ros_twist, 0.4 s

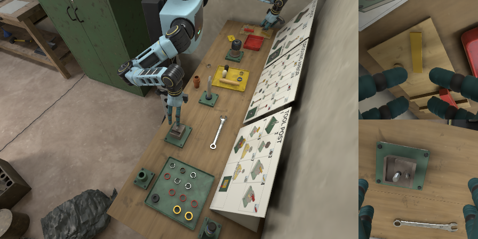R 123 -481 1017, 0 0 -100, 0 100 0, 112, tips 19 -66 131, 19 66 131, -19 66 131, -19 -66 131. L 505 414 921, -13 25 -96, -64 -76 -11, 20, tips 19 18 109, 19 -18 109, -19 -18 109, -19 18 109. Base. Camera 336 -980 1741, -22 52 -83, 96 27 -9

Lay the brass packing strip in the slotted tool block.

right_twist: {linear: {x: 0.000, y: 0.000, z: 0.000}, angular: {x: 0.00, y: 0.00, z: 0.00}}
right_gripper: {position: 0.112}
right_thumb: {thumb_x: 0.000, thumb_y: 0.000, thumb_z: 0.000}
right_index: {index_x: 0.000, index_y: 0.000, index_z: 0.000}
right_middle: {middle_x: 0.000, middle_y: 0.000, middle_z: 0.000}
right_ring: {ring_x: 0.000, ring_y: 0.000, ring_z: 0.000}
left_twist: {linear: {x: -0.056, y: 0.059, z: -0.069}, angular: {x: -0.08, y: -0.07, z: 0.03}}
left_gripper: {position: 0.011}
left_thumb: {thumb_x: 0.000, thumb_y: -0.005, thumb_z: -0.004}
left_index: {index_x: 0.000, index_y: 0.007, index_z: -0.004}
left_middle: {middle_x: 0.000, middle_y: 0.007, middle_z: -0.004}
left_ring: {ring_x: 0.000, ring_y: -0.007, ring_z: -0.004}
cmd_vel: {linear: {x: 0.000, y: 0.000}, angular: {z: 0.000}}
